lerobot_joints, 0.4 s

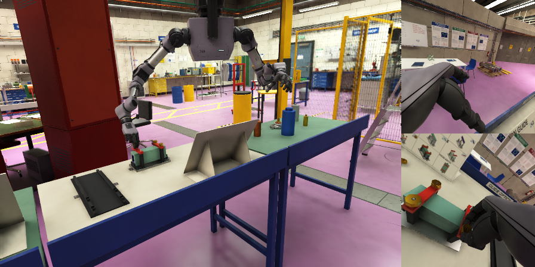R joints -23 48 84 83 -35 -54, 303 -516 126, -1 1 -100, 90 43 -1, 17, tips 15 29 124, 22 61 125, 5 62 125, -12 41 57, -27 39 53. L joints -18 30 132 29 -41 52, 459 262 427, 40 -63 -66, -92 -32 -24, 96, tips 15 12 123, 26 -105 124, 5 -106 125, -16 -106 122, -40 -102 103. Torso joints 764. Base. Camera 1669 -281 569, -95 11 -28, 13 99 -4
{"right_j1.pos": -23.2, "right_j2.pos": 47.8, "right_j3.pos": 83.5, "right_j4.pos": 83.3, "right_j5.pos": -35.0, "right_j6.pos": -53.7, "right_grip.pos": 17, "right_thumb_x.pos": 14.8, "right_thumb_y.pos": 29.5, "right_thumb_z.pos": 123.9, "right_index_x.pos": 21.7, "right_index_y.pos": 60.8, "right_index_z.pos": 124.9, "right_middle_x.pos": 5.0, "right_middle_y.pos": 61.7, "right_middle_z.pos": 124.9, "right_ring_x.pos": -11.6, "right_ring_y.pos": 41.1, "right_ring_z.pos": 57.1, "right_little_x.pos": -27.4, "right_little_y.pos": 38.8, "right_little_z.pos": 52.6, "left_j1.pos": -18.1, "left_j2.pos": 30.3, "left_j3.pos": 132.1, "left_j4.pos": 28.8, "left_j5.pos": -41.4, "left_j6.pos": 51.8, "left_grip.pos": 100, "left_thumb_x.pos": 15.1, "left_thumb_y.pos": 12.0, "left_thumb_z.pos": 123.1, "left_index_x.pos": 25.9, "left_index_y.pos": -105.5, "left_index_z.pos": 124.4, "left_middle_x.pos": 5.0, "left_middle_y.pos": -106.3, "left_middle_z.pos": 125.3, "left_ring_x.pos": -16.1, "left_ring_y.pos": -106.4, "left_ring_z.pos": 121.7, "left_little_x.pos": -39.7, "left_little_y.pos": -102.1, "left_little_z.pos": 103.1, "t1.pos": 764.3, "forward.pos": 0.0, "left.pos": 0.0, "turn_left.pos": 0.0}

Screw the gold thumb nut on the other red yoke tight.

{"right_j1.pos": -28.7, "right_j2.pos": 38.4, "right_j3.pos": 89.0, "right_j4.pos": 29.6, "right_j5.pos": -23.9, "right_j6.pos": 13.3, "right_grip.pos": 2, "right_thumb_x.pos": 18.6, "right_thumb_y.pos": 63.0, "right_thumb_z.pos": 109.0, "right_index_x.pos": 20.7, "right_index_y.pos": 43.0, "right_index_z.pos": 117.3, "right_middle_x.pos": 5.0, "right_middle_y.pos": 43.9, "right_middle_z.pos": 116.1, "right_ring_x.pos": -11.6, "right_ring_y.pos": 43.3, "right_ring_z.pos": 55.6, "right_little_x.pos": -27.5, "right_little_y.pos": 40.0, "right_little_z.pos": 51.2, "left_j1.pos": -18.0, "left_j2.pos": 30.0, "left_j3.pos": 132.2, "left_j4.pos": 28.7, "left_j5.pos": -41.5, "left_j6.pos": 51.6, "left_grip.pos": 100, "left_thumb_x.pos": 15.0, "left_thumb_y.pos": 11.9, "left_thumb_z.pos": 123.1, "left_index_x.pos": 25.9, "left_index_y.pos": -105.4, "left_index_z.pos": 124.4, "left_middle_x.pos": 5.0, "left_middle_y.pos": -106.2, "left_middle_z.pos": 125.3, "left_ring_x.pos": -16.1, "left_ring_y.pos": -106.4, "left_ring_z.pos": 121.6, "left_little_x.pos": -39.7, "left_little_y.pos": -102.0, "left_little_z.pos": 103.2, "t1.pos": 764.3, "forward.pos": -0.1, "left.pos": 0.0, "turn_left.pos": 0.0}
